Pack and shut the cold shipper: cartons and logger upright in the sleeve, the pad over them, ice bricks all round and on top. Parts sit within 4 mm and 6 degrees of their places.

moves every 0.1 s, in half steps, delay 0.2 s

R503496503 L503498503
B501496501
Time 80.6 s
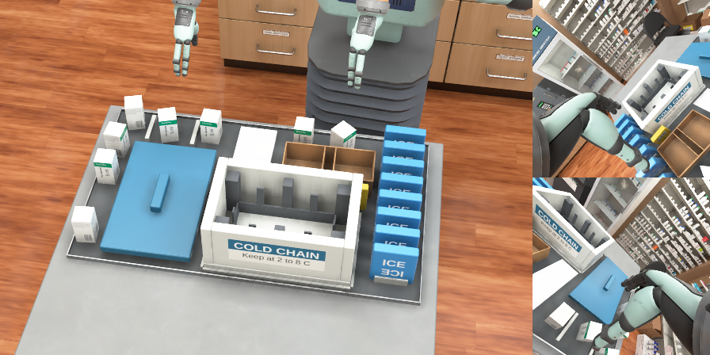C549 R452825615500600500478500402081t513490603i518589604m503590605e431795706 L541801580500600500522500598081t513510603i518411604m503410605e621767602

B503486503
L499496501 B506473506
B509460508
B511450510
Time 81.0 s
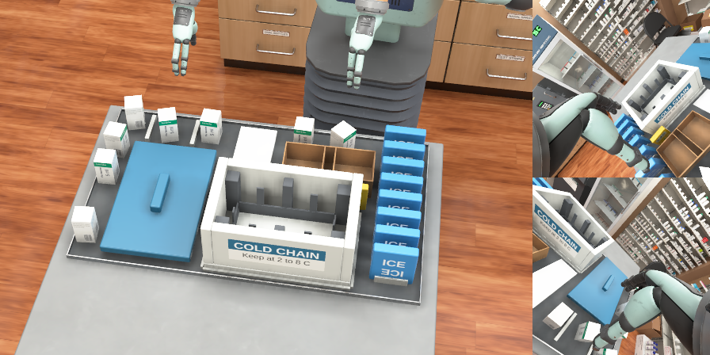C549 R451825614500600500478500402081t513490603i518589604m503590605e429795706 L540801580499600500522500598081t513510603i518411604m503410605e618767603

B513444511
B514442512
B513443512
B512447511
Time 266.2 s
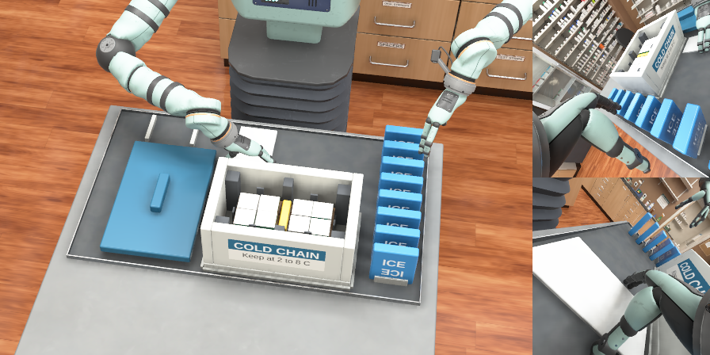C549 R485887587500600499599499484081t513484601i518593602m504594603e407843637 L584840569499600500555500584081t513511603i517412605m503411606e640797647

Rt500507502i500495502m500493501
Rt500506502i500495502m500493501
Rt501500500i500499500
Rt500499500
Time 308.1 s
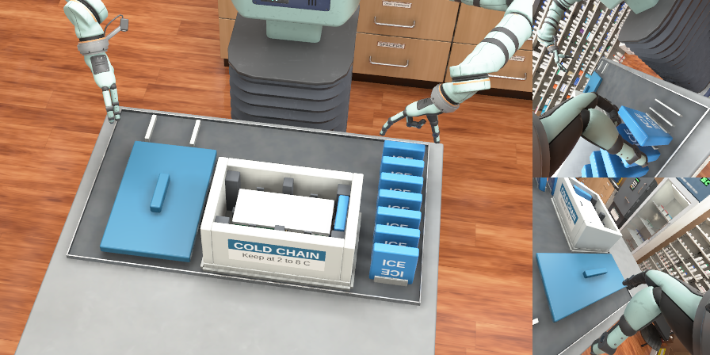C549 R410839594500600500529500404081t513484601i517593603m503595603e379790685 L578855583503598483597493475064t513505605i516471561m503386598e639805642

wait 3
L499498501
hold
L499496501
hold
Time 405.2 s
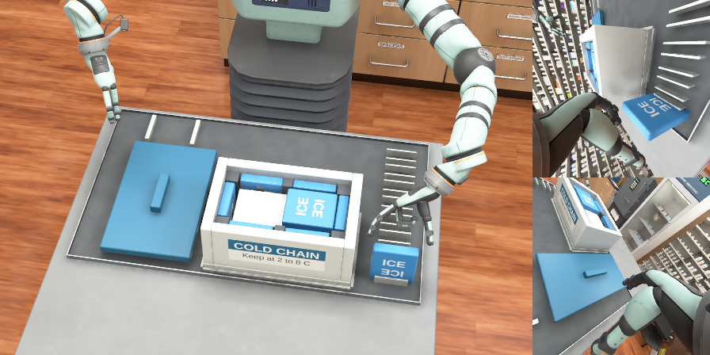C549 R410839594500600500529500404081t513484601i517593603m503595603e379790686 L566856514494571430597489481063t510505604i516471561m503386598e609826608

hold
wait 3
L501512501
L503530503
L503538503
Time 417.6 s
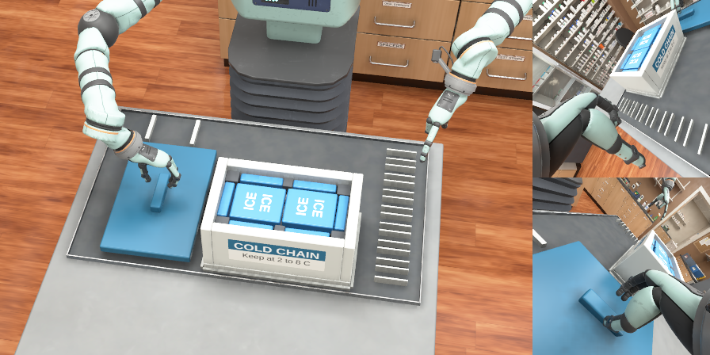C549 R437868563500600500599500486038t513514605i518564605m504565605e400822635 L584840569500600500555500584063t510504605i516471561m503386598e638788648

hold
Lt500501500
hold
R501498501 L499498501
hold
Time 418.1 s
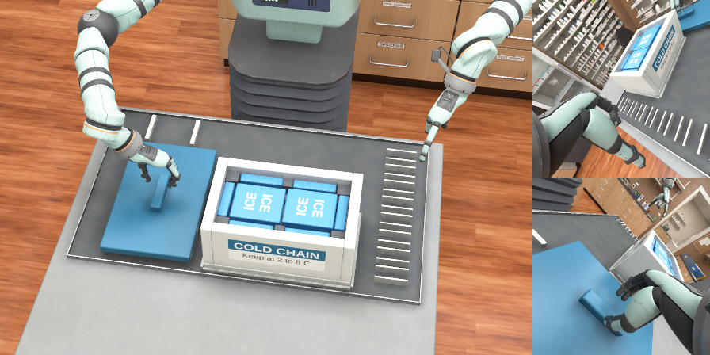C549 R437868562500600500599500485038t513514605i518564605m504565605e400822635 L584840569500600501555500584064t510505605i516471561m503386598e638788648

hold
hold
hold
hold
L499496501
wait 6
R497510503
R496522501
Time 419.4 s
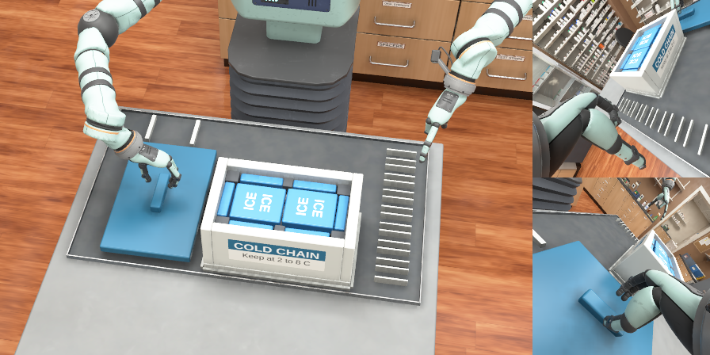C549 R437868562500600500599500485038t513514605i518564605m504565605e400822635 L584840569500600501555500584064t510505605i516471561m503386598e638788648

R499528501
R500528503
R500524503
R500518503
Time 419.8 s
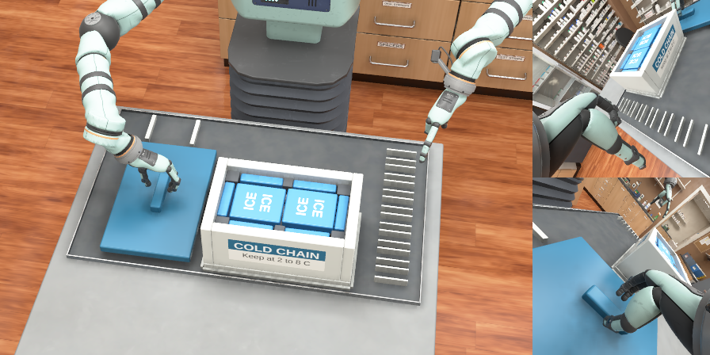C549 R437873562500600500599500485038t513514605i518564605m504565605e401826635 L584840569500600501555500584064t510505605i516471561m503386598e638788648

R500510503
hold
hold
hold
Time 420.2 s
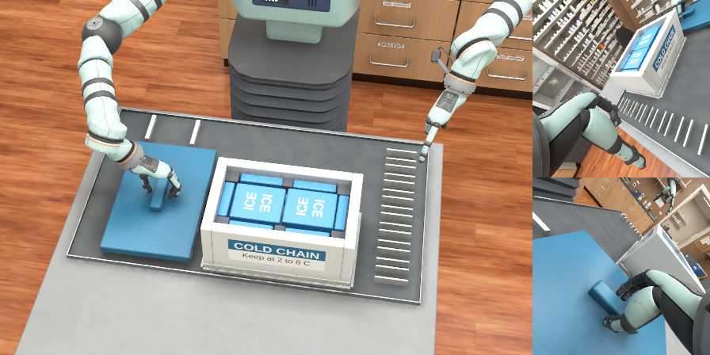C549 R437877562500600500599500485038t513514605i518564605m504565605e402827635 L584840569500600501555500584064t510505605i516471561m503386598e638788648

hold
Rt500505500i500495500m500495500
hold
Rt500505500i500495500m500495500
Rt500505500i500495500m500495500
Rt500504500i500495500m500495500
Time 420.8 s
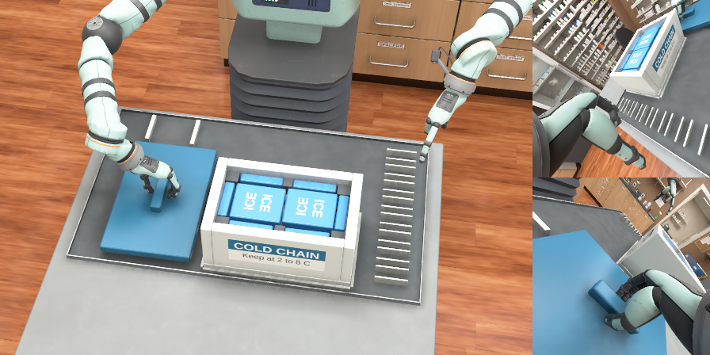C549 R437877562500600500599500485030t513518605i518560605m504560605e402827635 L584840569500600501555500584064t510505605i516471561m503386598e638788648

Rt500504500i500495500m500495500
Rt500505500i500495500m500495500
Rt499500500i500500499m500497500
Rt500508498i500495499m500498499
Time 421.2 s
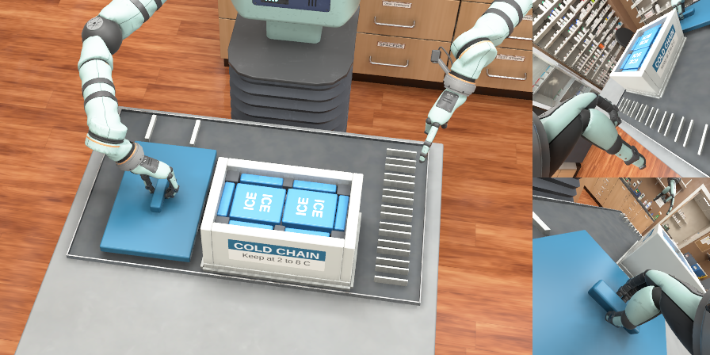C549 R437877562500600500599500485022t513521605i518555606m504555606e402827635 L584840569500600501555500584064t510505605i516471561m503386598e638788648

Rt501517495i500490497m500496498
Rt502523492i499486496m500494497
Ri499487495
Rt502522492i499486495m500492497
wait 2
R500474503
R499446501
R499418501e493454495
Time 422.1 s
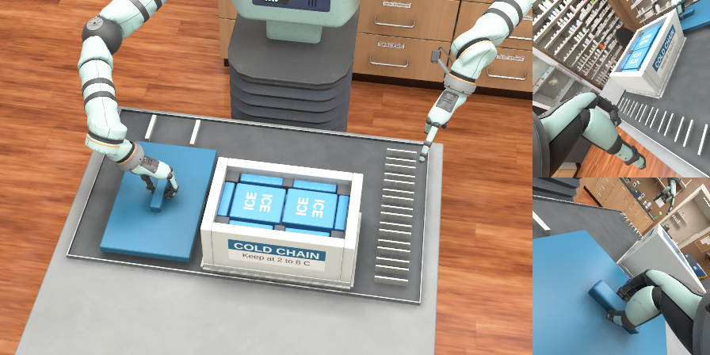C549 R437876562500600500599500485019t513523604i518554605m503555605e402826635 L584840569500600501555500584064t510505604i516471561m503386598e638788648

R500400503
R501390504
R503390503
R509394498500506500500
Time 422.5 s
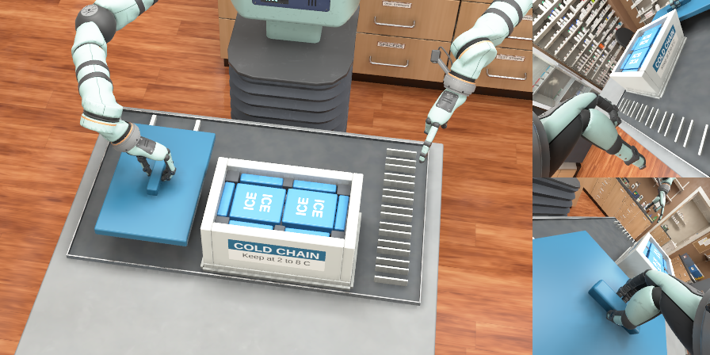C549 R436856562500600500599500485019t513523604i518554605m503555605e399816635 L584840569500600501555500584064t510505604i516471561m503386598e638788648

R520402495501514501500
R536432489503524500500
R548464484500532500500
R555484483500536500500
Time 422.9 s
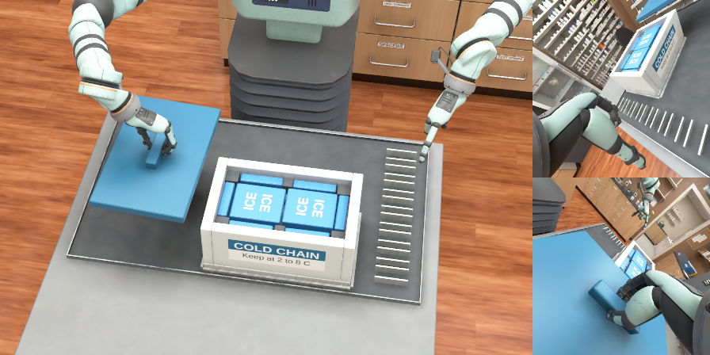C549 R440838561499600500598501478019t513523604i518554605m503555605e400808633 L584840569500600501555500584064t510505604i516471561m503386598e638788648

R555490483500536500500e512484489
R553490482500536500500
R552492483500536500500
R555492483500536500500
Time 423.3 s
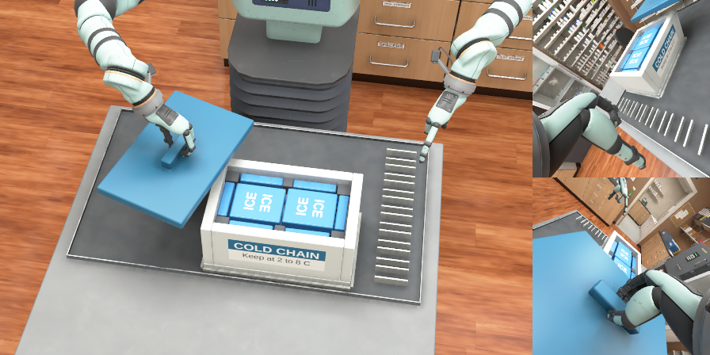C549 R453835556499600502587502450019t513523604i518554605m503555605e403803631 L584840569500600501555500584064t510505604i516471561m503386598e638788648

R555492483500536500500
R555492483500536500500
R555490483501536501500
R553490482501536501500
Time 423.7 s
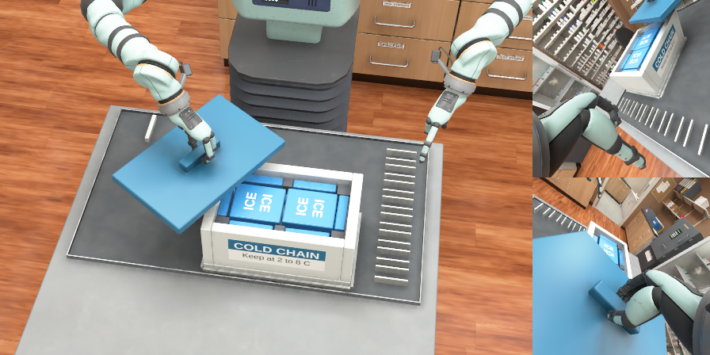C549 R465834552499600503570503428019t513523604i518554605m503555605e408799627 L584840569500600501555500584064t510505604i516471561m503386598e638788648

R553490482499536501500
R552492483499536501500
R553490484500536500500 L498496504
R553490484500538500500
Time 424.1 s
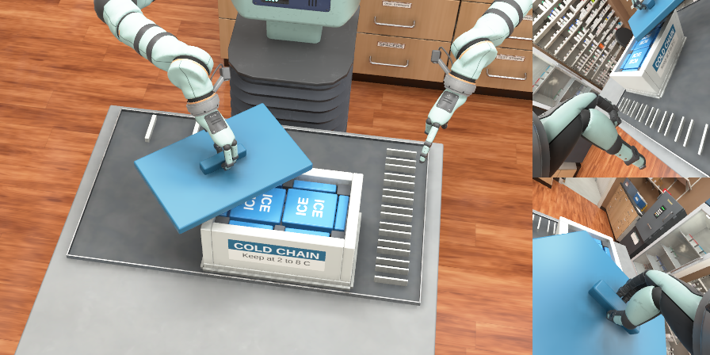C549 R477833547499600504548504412019t513523604i518554605m503555605e418793622 L584840568500600501555500584064t510505604i516471561m503386598e638788648

R552490483501538501500
R552490483501536501500
R553490484499536501500
R553490484499536501500
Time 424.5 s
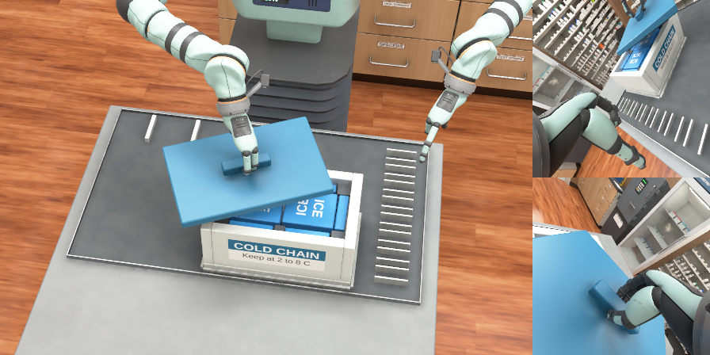C549 R489832543500600506521506402019t513523604i518554605m503555605e432789617 L584840569500600501555500584064t510505604i516471561m503386598e638788648

R552490483500536500500
R549498483500534500500
R545508487500530500500
R529522493500520500500e562510498
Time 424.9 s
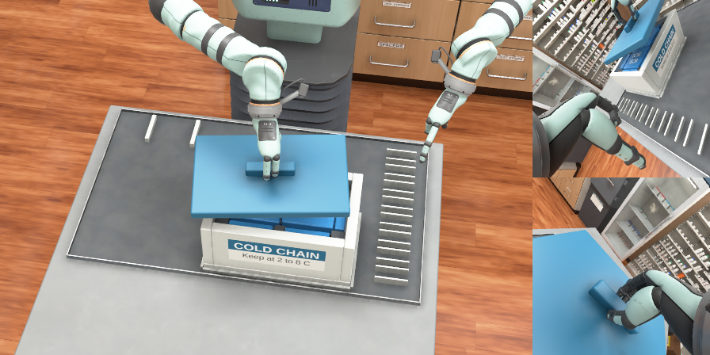C549 R501832538501600506494506400019t513523604i518554605m503555605e450787614 L584840569500600501555500584064t510505604i516471561m503386598e638788648

R510528499499510501500e530516497
R500516503e513512496
R497504506500500500500
hold
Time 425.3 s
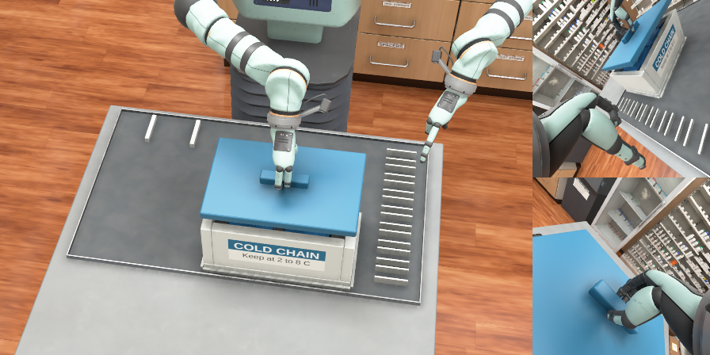C549 R505837537501600506484506401019t513523604i518554605m503555605e458789614 L584840569500600501555500584064t510505604i516471561m503386598e638788648

hold
hold
hold
hold
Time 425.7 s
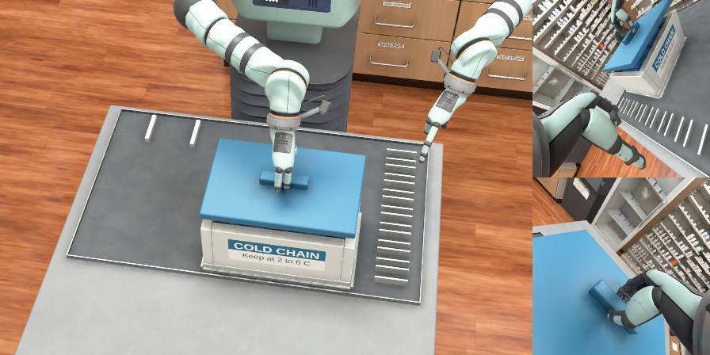C549 R505837537501600506484506401019t513523604i518554605m503555605e458789614 L584840569500600501555500584064t510505604i516471561m503386598e638788648

R497494506
hold
R496494504
hold
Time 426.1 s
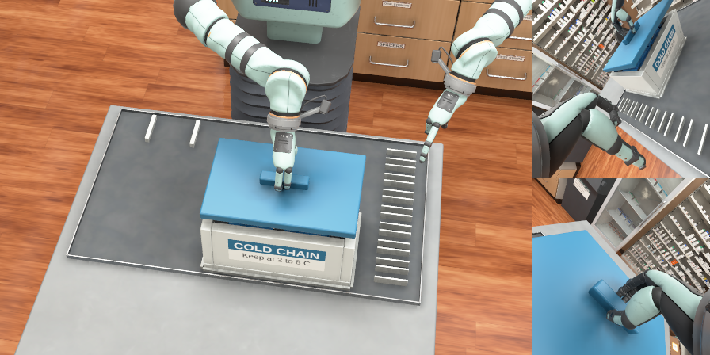C549 R505837537501600506484506401019t513523604i518554605m503555605e458789614 L584840569500600501555500584064t510505604i516471561m503386598e638788648

hold
hold
hold
hold
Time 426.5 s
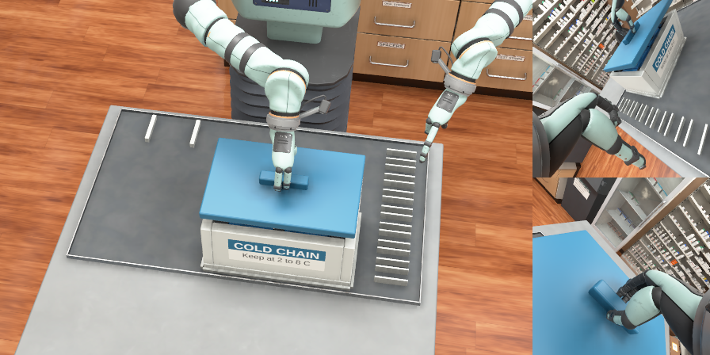C549 R505837537501600506484506401019t513523604i518554605m503555605e457789614 L584840569500600501555500584064t510505604i516471561m503386598e638788648

R498504504499498501500
R501514504497496500500
R500516503
R497514503
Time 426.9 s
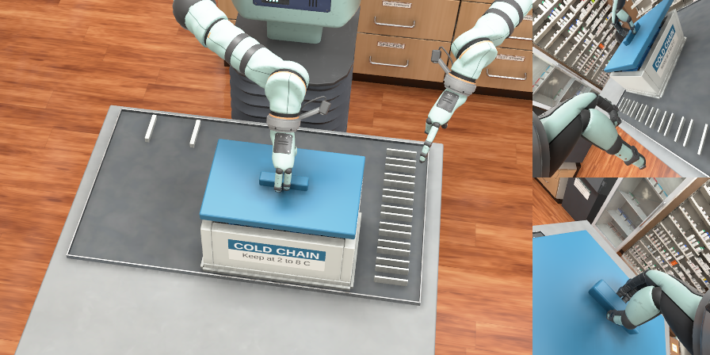C549 R505839537500600505486505401019t513523604i518554605m503555605e457790614 L584840569500600501555500584064t510505604i516471561m503386598e638788648

R496506496
R495500488499500501500
R497502494494500503500
R500506506490500501500
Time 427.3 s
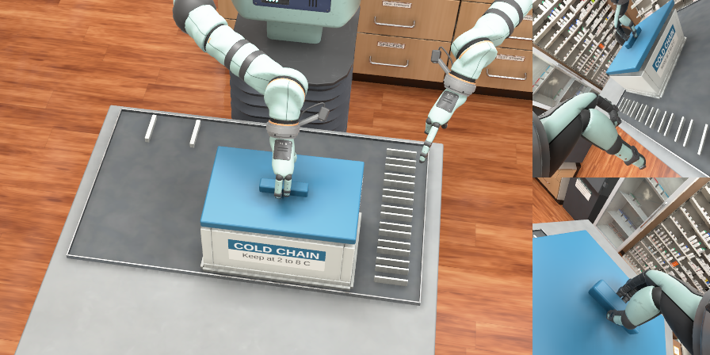C549 R505842535500600505486505401019t513523604i518554605m503555605e458792613 L584840569500600501555500584064t510505604i516471561m503386598e638788648

R498504510490500501500
R497502508
R498500507
hold
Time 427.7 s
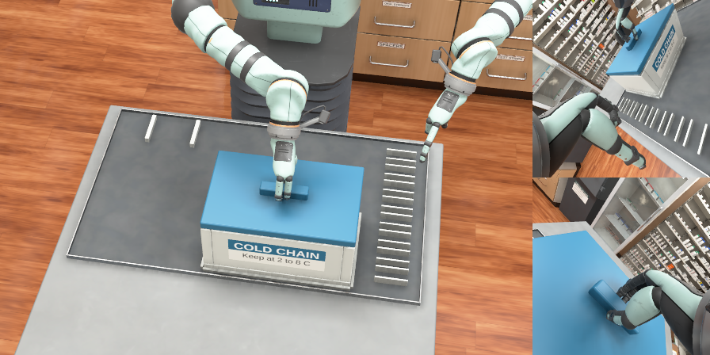C549 R505844536499600499486499401019t513523604i518554605m503554605e456792613 L584840569500600501555500584064t510505604i516471561m503386598e638788648

hold
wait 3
R496496504t501511497i500492498m500496498
Rt500501500i500499500m500499500
Rt500499500i500501500m500501500
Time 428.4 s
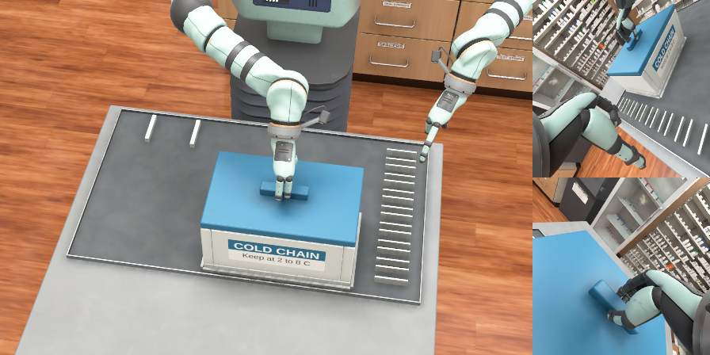C549 R505844536499600499486499401019t513523604i518554605m503554605e456792613 L584840569500600501555500584064t510505604i516471561m503386598e638788648

Rt500499500i500502500m500502500
Rt500498500i500502500m500502500
Rt500498500i500503500m500503500
Rt500495500i500505500m500505500
Rt500497500
hold
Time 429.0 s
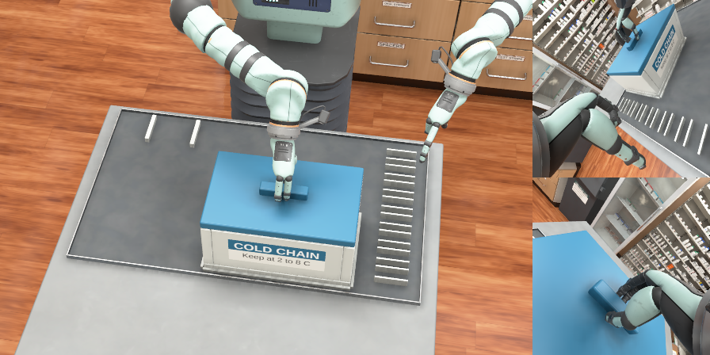C549 R505844536499600499486499401026t513520605i518558606m503558605e456792613 L584840569500600501555500584064t510505604i516471561m503386598e638788648

hold
hold
hold
R498472504t500495500i500505500m500505500
R497446506t500490500i500510500m500510500
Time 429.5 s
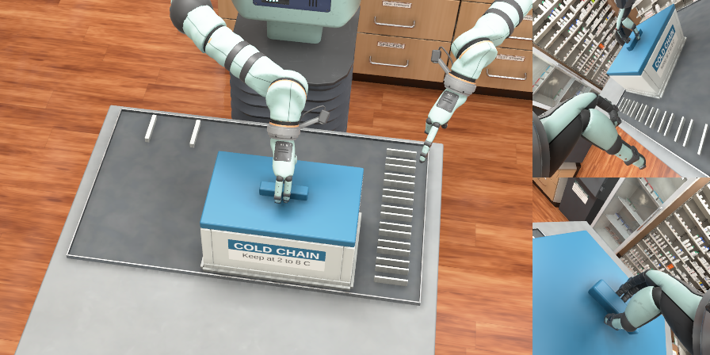C549 R505844536499600499486499401032t513517605i518561606m503561605e456792613 L584840569500600501555500584064t510505604i516471561m503386598e638788648

R488426519t500485500i500515500m500515500
R477418537t500483500i500516500m500516500
R463428560t500488500e442436522
R451444580
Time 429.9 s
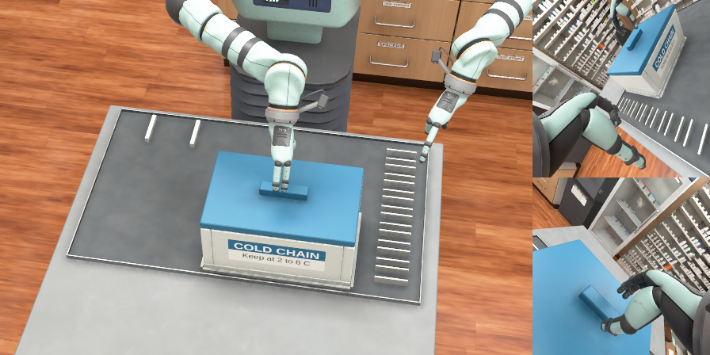C549 R503830540499600499486499401060t513503605i518576606m503576606e451783615 L584840569500600501555500584064t510505604i516471561m503386598e638788648

R443454586
R442456588
R444456588
R444458588
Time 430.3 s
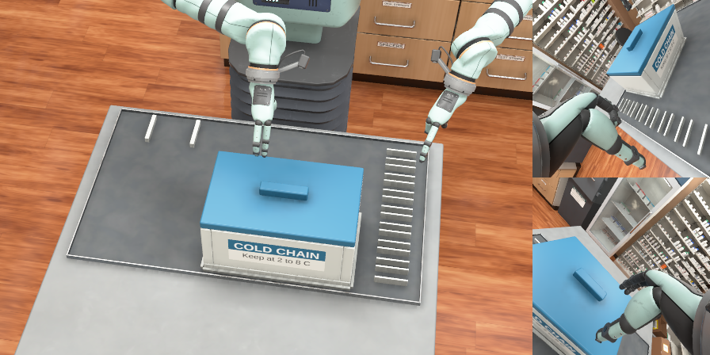C549 R492820557500600498486498401073t513497605i518582606m503582606e433770624 L584840569500600501555500584064t510505604i516471561m503386598e638788648

R446466586
R451476580
R466502555
R483524526
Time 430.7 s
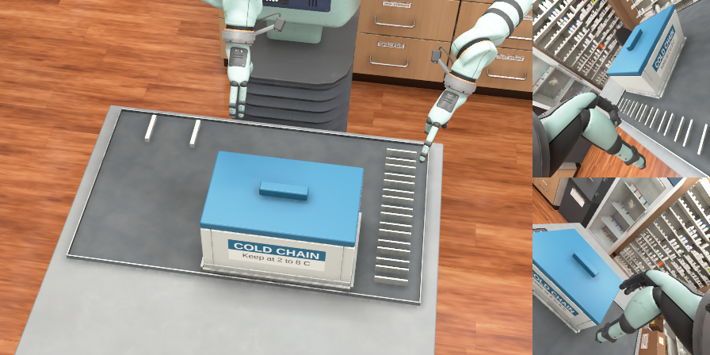C549 R480813575499600498486498401073t513497605i518582606m503582606e418763636 L584840569500600501555500584064t510505604i516471561m503386598e638788648

R494520508
R497506503
hold
hold
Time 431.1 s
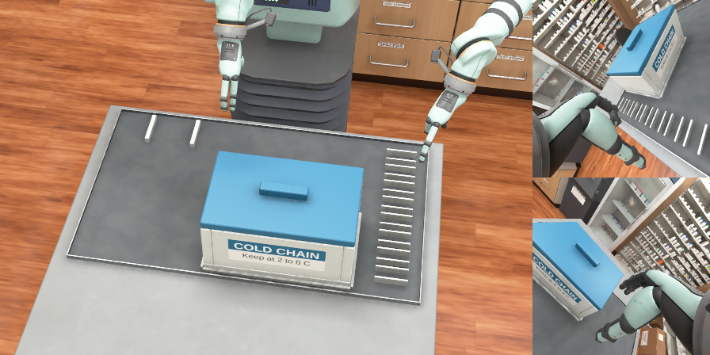C549 R478817578499600499486499401073t513497605i518582606m503582606e415764637 L584840568500600501555500584064t510505604i516471561m503386598e638788648

hold
hold
hold
hold
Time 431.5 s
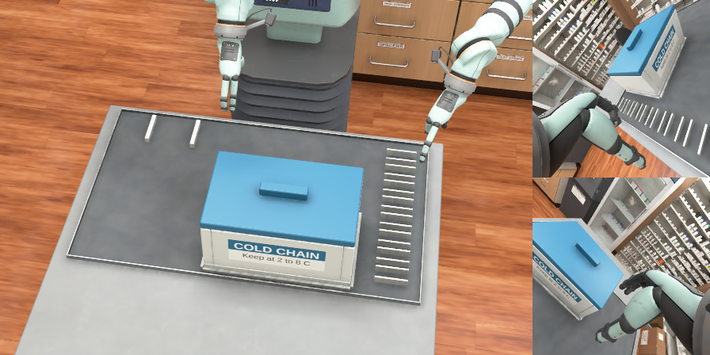C549 R478817578499600499486499401073t513497605i518582606m503582606e415764637 L584840569500600500555500584064t510505604i516471561m503386598e638788648

hold
hold
hold
hold
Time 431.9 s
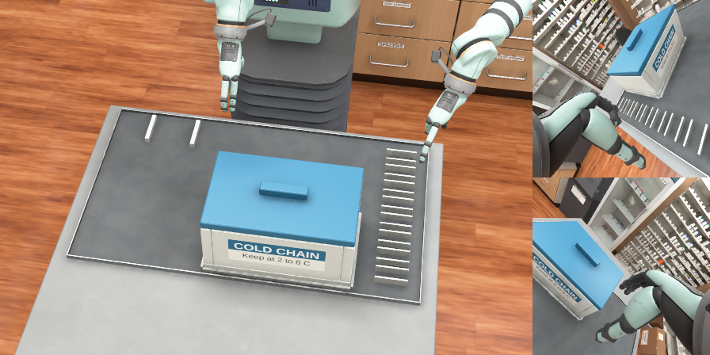C549 R478817578499600499486499401073t513497605i518582606m503582606e415764637 L584840569500600501555500584064t510505604i516471561m503386598e638788648

hold
hold
hold
hold
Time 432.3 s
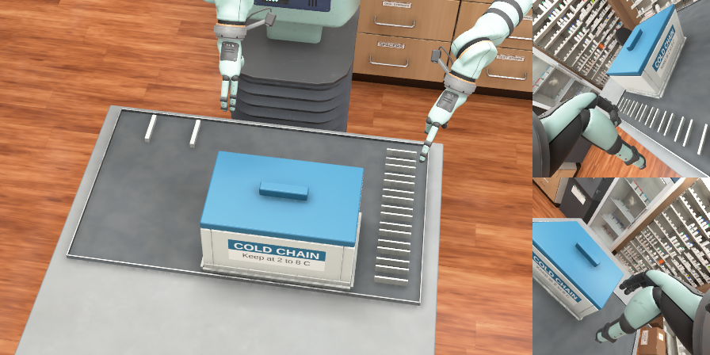C549 R478817578499600499486499401073t513497605i518582606m503582606e415764637 L584840569500600501555500584064t510505604i516471561m503386598e638788648

hold
